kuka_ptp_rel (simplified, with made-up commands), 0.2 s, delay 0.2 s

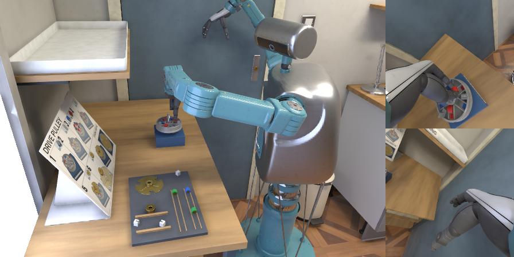R joints 157 68 -93 101 -80 103 -146, 417 -365 383, 0 0 -100, 100 0 0, 96, tips 15 -12 123, 21 106 124, 4 106 125. L joints 118 26 -102 91 108 -59 -5, 521 40 119, -7 16 -98, -38 91 17, 2, tips 15 -33 124, 16 -57 125, 7 -44 64. Torso joints 245. Base. Camera 215 1153 694, 17 -86 -48, -98 -21 2

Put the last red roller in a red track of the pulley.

L: PTP_REL {A1 -0.27, A2 0.41, A3 -0.39, A4 0.83, A5 -1.05, A6 1.14, A7 1.24}
L: GRIP(0.0)
